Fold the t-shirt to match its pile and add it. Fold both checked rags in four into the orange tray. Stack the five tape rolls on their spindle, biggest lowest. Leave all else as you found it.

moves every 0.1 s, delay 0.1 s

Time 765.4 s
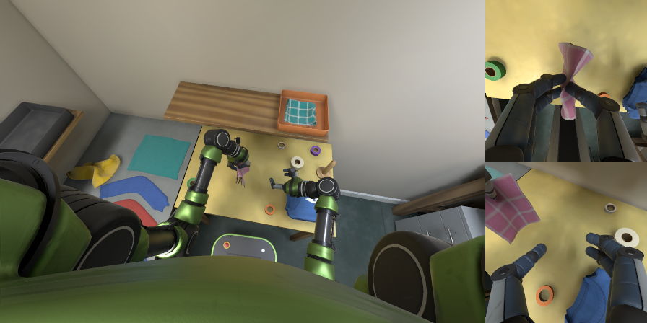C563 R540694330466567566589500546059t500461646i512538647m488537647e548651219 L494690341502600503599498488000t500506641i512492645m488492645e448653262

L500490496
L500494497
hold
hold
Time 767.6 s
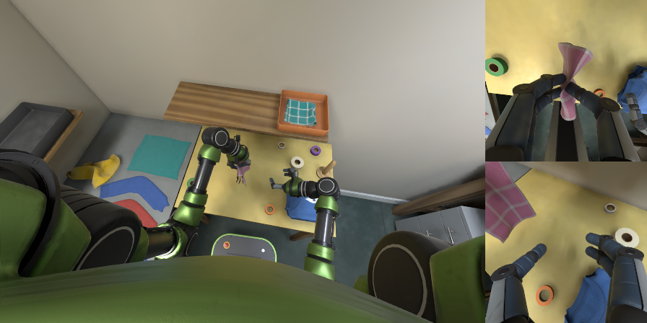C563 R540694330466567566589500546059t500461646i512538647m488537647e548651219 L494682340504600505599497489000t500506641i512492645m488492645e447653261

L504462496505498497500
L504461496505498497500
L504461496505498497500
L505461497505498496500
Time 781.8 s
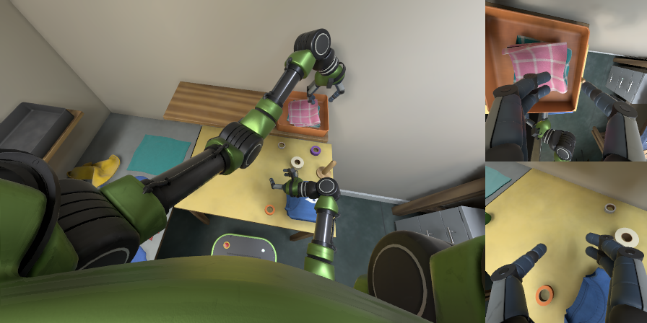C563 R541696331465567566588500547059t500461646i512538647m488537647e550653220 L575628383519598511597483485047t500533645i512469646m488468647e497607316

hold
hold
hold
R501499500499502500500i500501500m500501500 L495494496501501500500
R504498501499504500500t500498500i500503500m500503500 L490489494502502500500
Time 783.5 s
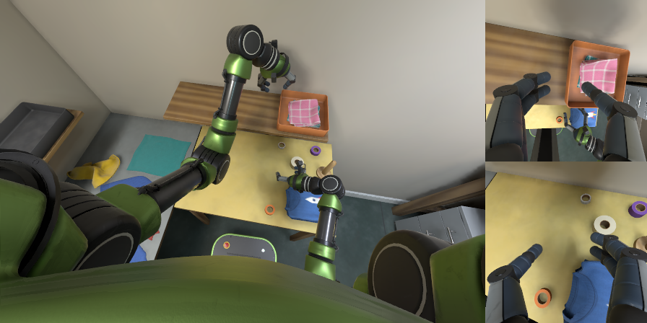C563 R552694336484574565598503521074t500454646i512545647m488545647e550653221 L524616386520590539598484485047t500533645i512469646m488468647e471630311

R506499503498505499500 L431501496508492501500
R506499503498505500500t500498500i500502500m500502500 L432503494507492501500
R506499503498505500500 L433507493507492502500
R507498503498506500500t500498500i500502500m500502500 L434510492506492502500
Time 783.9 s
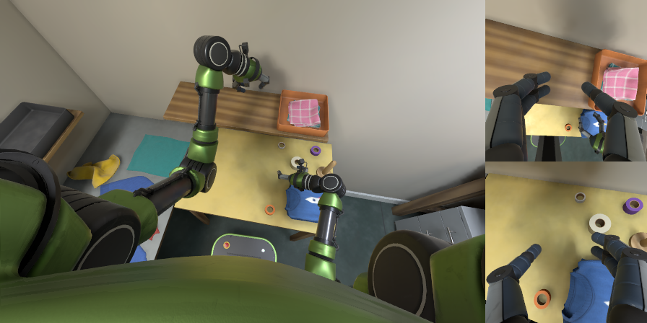C563 R554694337488576564599503515078t500452646i512547647m488547647e551653222 L499618385516586549599486493047t500533645i512469646m488468647e461637305

R507498503498506499500 L435514492504491502500
R507498503498506499500t500498500i500502500m500502500 L435517493503491501500
R507498503498506500500 L435519493503490501500
R507498503498506500500t500498500i500502500m500502500 L435519494504490501500
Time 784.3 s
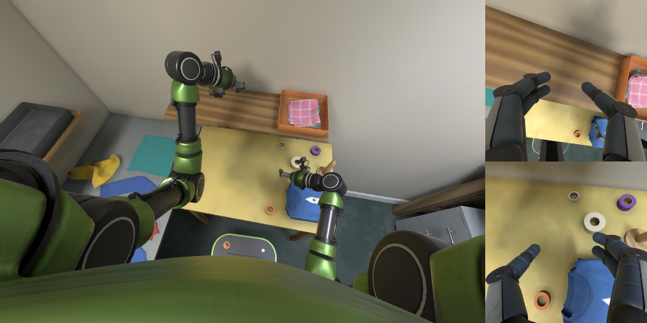C563 R557694338493577563600503508081t500450646i512548647m488548647e551653223 L478623383510584554599487503047t500533645i512469646m488468647e452643297

R508498504498506500500 L435518493505489501500
R508499504498506499500t500498500i500502500m500502500 L435517492506489500500
R508499504498506499500 L435516491507488500500
R508499504498506500500t500498500i500502500m500502500 L435515490507488500500
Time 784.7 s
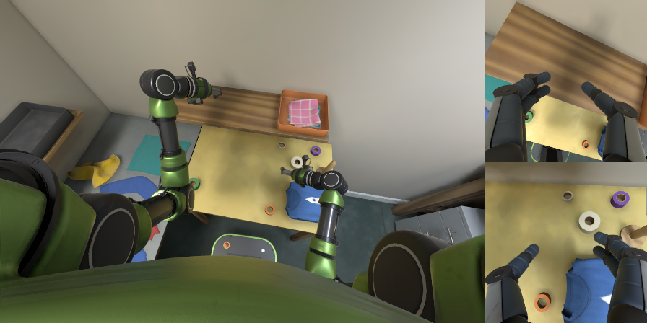C563 R559693340497579562600503502084t500449646i512550647m488550647e551653224 L460628382504580559598486512047t500533645i512469646m488468647e444648287

R508498504498506500500 L435514489507487500500
R509498504498506500500t500498500i500502500m500502500 L435513488507487500500
R509499504498506500500 L436514486507486500500
R510498504497507499500t500498500i500502500m500502500 L436514485506486500500
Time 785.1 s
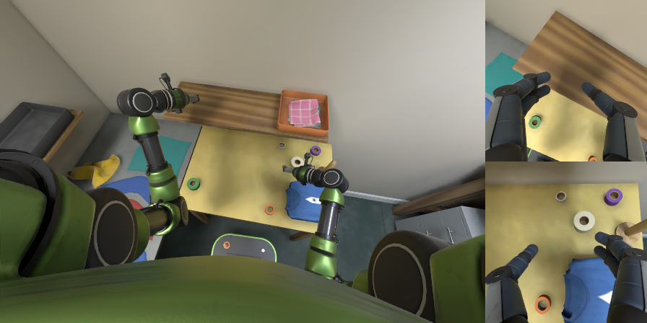C563 R561692340501580560600503494087t500447646i512551647m488552647e549652225 L438631379496576565596484524047t500533645i512469646m488468647e439650277

R510498505497507499500i500502500m500502500 L437516483505486500500
R510498505497507499500t500498500i500503500m500503500 L438516482504485501500
R511499506497507500500 L439518480503485501500
R511499506497508500500t500498500i500503500m500503500 L440519478503485500500
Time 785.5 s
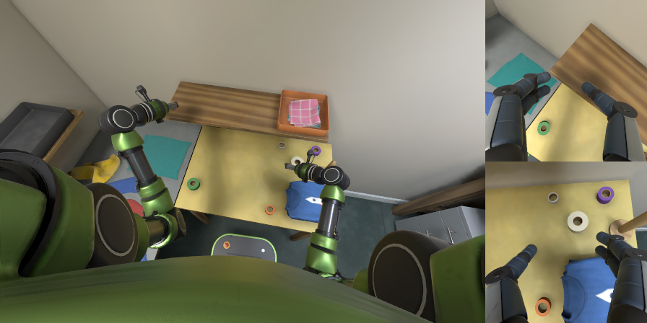C563 R564691342506582557599502486092t500445646i512554647m488554647e550653227 L418636374486572568591483538047t500533645i512469646m488468647e438652267

R512499506497508500500t500498500 L440520477502485500500
R511498506498508500500t500498500i500502500m500502500 L442521476502485500500
R511498506498507499500 L447520477501485500500
R510499505498507499500t500498500 L454519479501487500500
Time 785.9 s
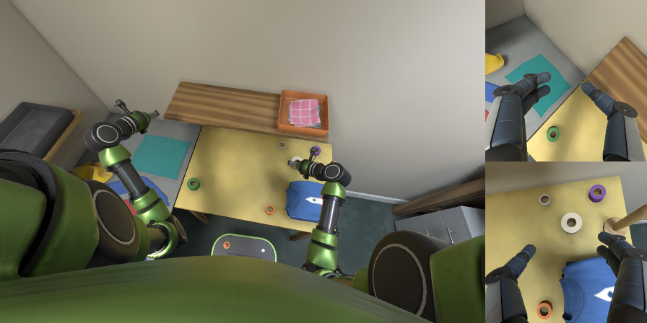C563 R568691344511584553597501478095t500443646i512556647m488556647e551653229 L399643367475571566584481551047t500533645i512469646m488468647e439653261

R508499504498505500500t500499500 L465515484501490500500
R505499503498504500500 L475512488500493499500
R503499501 L486506493
L493502496500497500500
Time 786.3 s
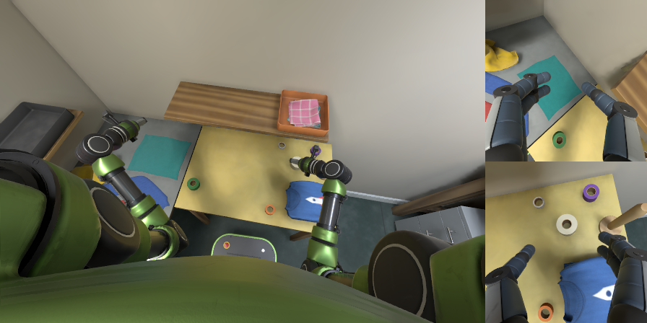C563 R570691346514585551596500473097t500442646i512556647m488556647e552653231 L389648363470571564578480559047t500533645i512469646m488468647e439653259

R501500499
hold
hold
hold
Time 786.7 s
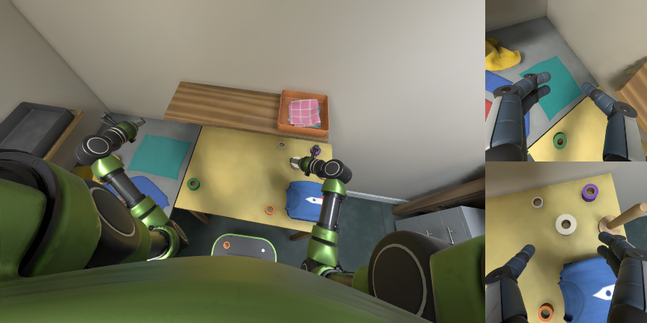C563 R571691346514585551596500473097t500442646i512556647m488556647e552653231 L388648363469571563578480560047t500533645i512469646m488468647e440653258

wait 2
L502500499
R500499499
hold
L501499499
L501499499
hold
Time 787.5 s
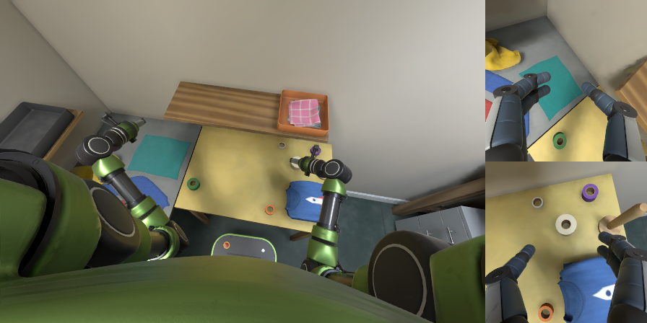C563 R570691346514585551596500473097t500442646i512556647m488556647e552653231 L389648363469571563578480560047t500533645i512469646m488468647e440653258

hold
R500501499 L500501499
R500507499e500507500 L500506499e500507501
R500515499e500516500 L500515499e499516501
R500525499e500524500 L501525499e500524500
R501532499e500528499 L501532499e501528498
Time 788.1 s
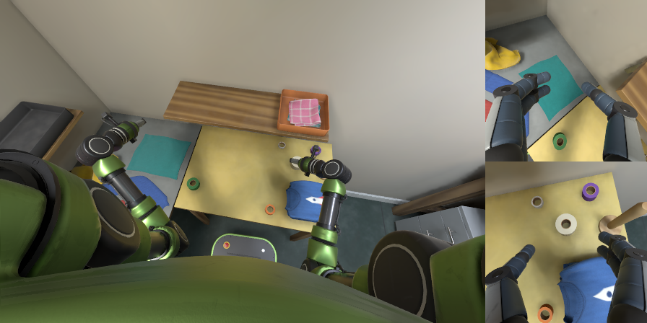C563 R571695347514585551596500473097t500442646i512556647m488556647e553658232 L389652362468571563577480561047t500533645i512469646m488468647e441658258

R501533499e500528499 L501533499e501529498
R501531499e500528499 L500531499e501528499
R500528499e500528500 L500527498e500528500
R500527499e500528500 L500527498e499528501
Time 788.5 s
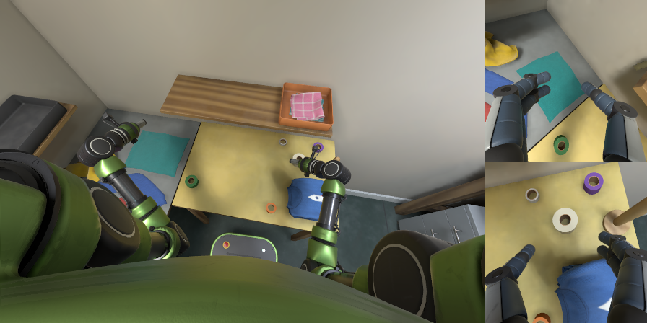C563 R573698346514585551596500473097t500442646i512556647m488556647e555659232 L391655363469571563577480560047t500533645i512469646m488468647e443659257

R500525499e500528500 L500525499e499528501
R500520499e500527500 L500520499e497527503
hold
hold
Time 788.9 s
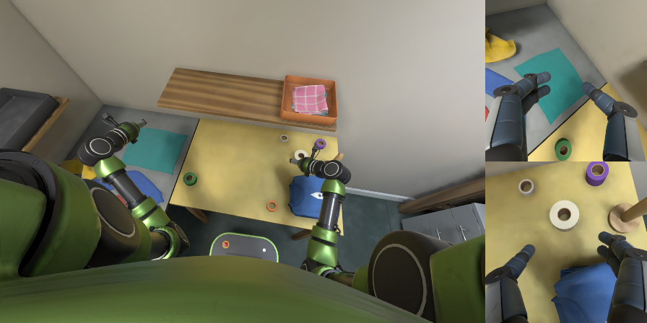C563 R573694348514585551596500473097t500442646i512556647m488556647e555656233 L391650364468571563577480561047t500533645i512469646m488468647e443655259

hold
hold
R501501501
R502502505 L501500499
R503504510
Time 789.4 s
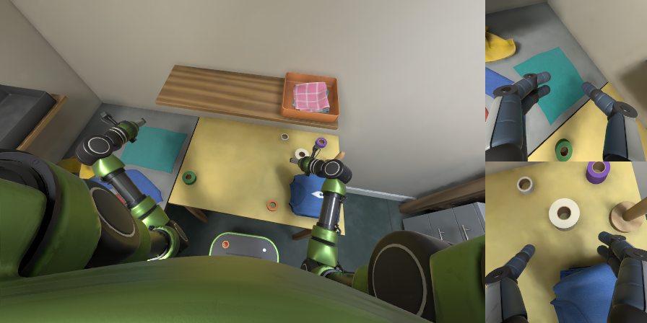C563 R572691346514585551596500473097t500442646i512556647m488556647e554653232 L389648362468571563577480561047t500533645i512469646m488468647e442653257

R503506514
R504508518501500500500
R505510521
R506512522t500504500i500497500m500497500
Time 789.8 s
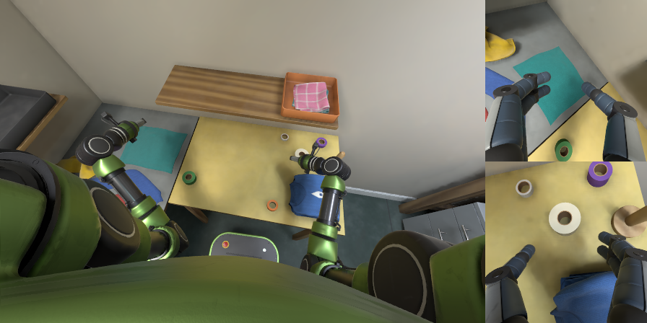C563 R573693351514585551596500473097t500442646i512556647m488556647e556653237 L390648362468571563577480561047t500533645i512469646m488468647e442653257

R506513523t500501500i500499500m500499500
R506515521t500503500i500497500m500497500
R505517520t500499500i500501500m500501500
R505519518t500500499i500499500m500499500
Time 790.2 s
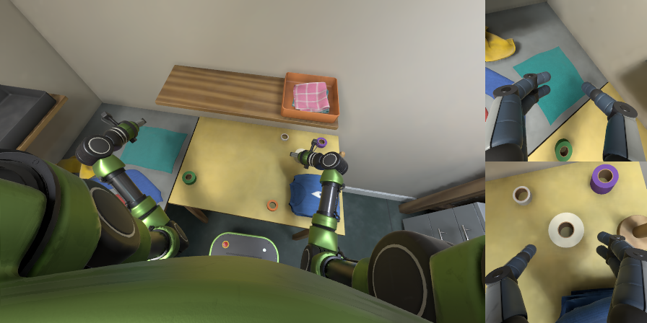C563 R575698358514585551596500473093t500444646i512554647m488554647e558653244 L390648362468571563577480561047t500533645i512469646m488468647e442653257

R505521516t500500499
R504520513t500504500i500497500m500497500
R503519509t500501500i500499500m500499500
R502515505
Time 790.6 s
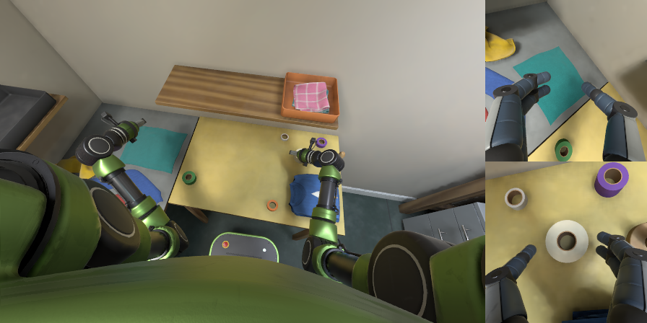C563 R576704364514585551596500473090t500446645i512553647m488553647e559652248 L390648362468571563577480561047t500533645i512469646m488468647e442653257

R501511502i500501500m500501500
R501507500
hold
hold
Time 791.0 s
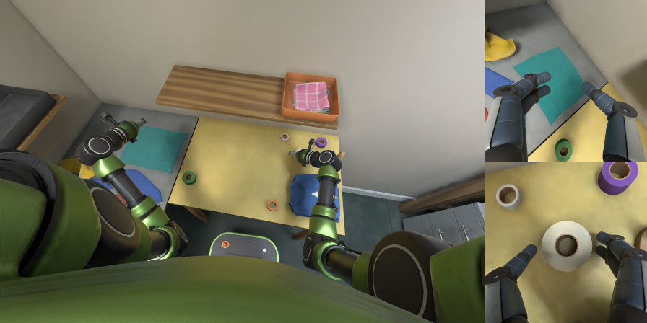C563 R578710369514585551596500473091t500446645i512553647m488554647e561654254 L392649368469571563578480560047t500533645i512469646m488468647e443654263

hold
hold
Rt500506500i500496500m500495500
hold
Ri500495500
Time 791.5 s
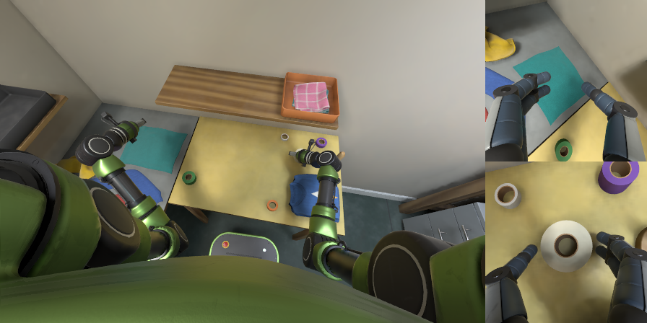C563 R576708365514585551596500473084t500449645i512551647m488551647e560652249 L390648362468571563577480561047t500533645i512469646m488468647e442653257

Rt500506500i500495500m500495500
Rt500506500i500495500m500495500
Rt500506500i500495500m500495500
Rt500506500i500495500m500495500
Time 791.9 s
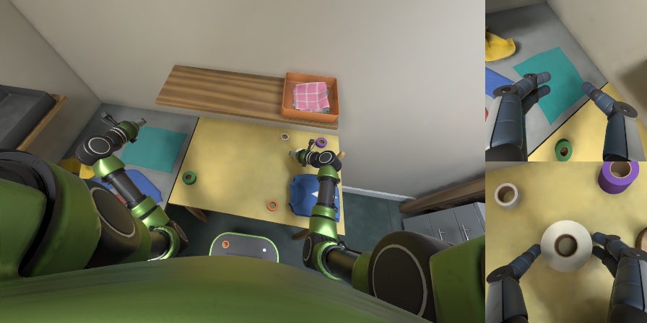C563 R576708365514585551596500473071t500456645i512545647m488545647e560652249 L390648362468571563577480561047t500533645i512469646m488468647e442653257

Rt500505500i500495500m500495500
Rt500505500i500495500m500495500
Rt500500501i500495500m500495500
Rt500504500i500497500m500497500
Rt500510499i500493500m500493500
Rt500518497i500490499m500490499
Ri500489499m500489499
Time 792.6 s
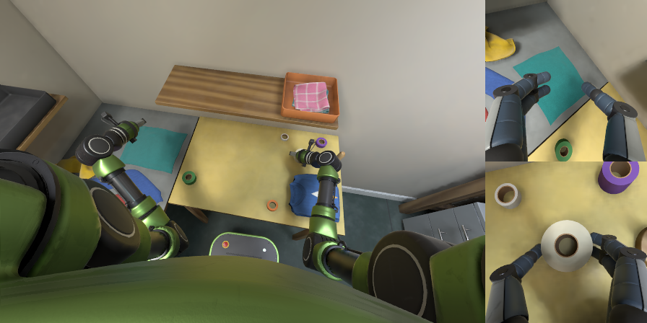C563 R576708365514585551596500473064t500460645i512542647m488541647e560652249 L390648362468571563577480561047t500533645i512469646m488468647e442653257

Rt500517497i500487498m500487498
Ri500486498
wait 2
R500495499
R500490498
R499482496500500499500
R499476494
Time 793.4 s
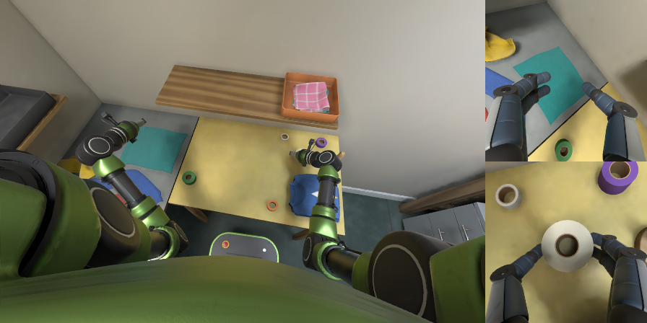C563 R578708369514585551596500473064t500461645i512542647m488541647e561654254 L392649368469571563578480560047t500533645i512469646m488468647e443654263

R499469489
R500465484
R501464479
R502464475
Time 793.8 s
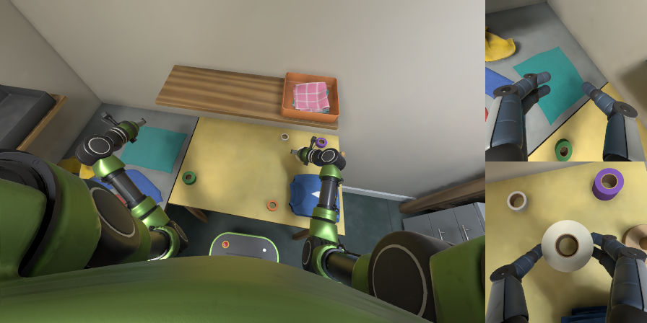C563 R578699366515585551596500473064t500461645i512542647m488541647e560654250 L392649368469571563578480560047t500533645i512469646m488468647e443654263

R502465474
R503465474
R505464475
R507464477500501500500
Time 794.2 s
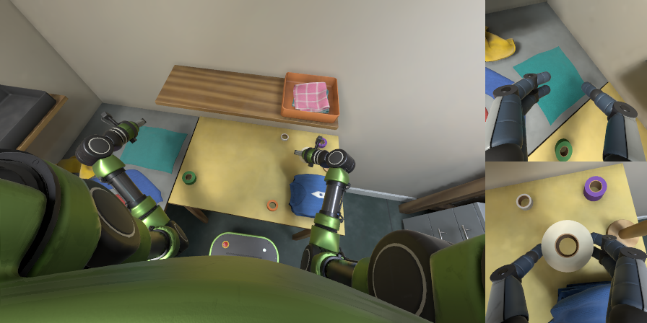C563 R577686353515585551596500473064t500461645i512542647m488541647e557653239 L390648362468571563577480561047t500533645i512469646m488468647e442653257

R510463478500502500500
R513464480
R520467483500503500500
R526471487500503500500
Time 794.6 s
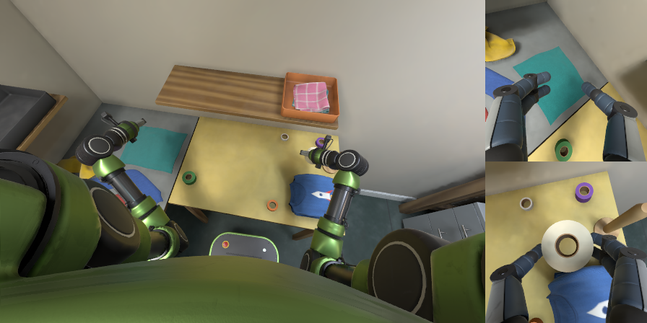C563 R580675347515584551596500472064t500461645i512542647m488541647e556653237 L390648362468571563577480561047t500533645i512469646m488468647e442653257

R533478493500503500500
R538484498500503500500
R541489503500503500500
R542493505
